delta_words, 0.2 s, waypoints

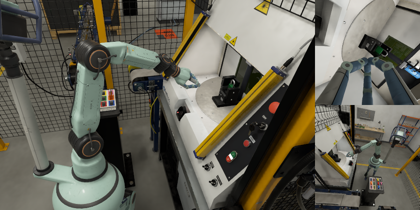R 224 644 944, 78 60 18, 59 -80 12, 0, tips 0 -7 148, 7 4 148, -8 4 148. Base. Camera 929, 1 64 77, 100 -2 0

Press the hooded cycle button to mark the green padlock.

R left 45 down 23 near 11 cw 1 tipleft 2 close 1t500505498i493496495m506496497 B500500500
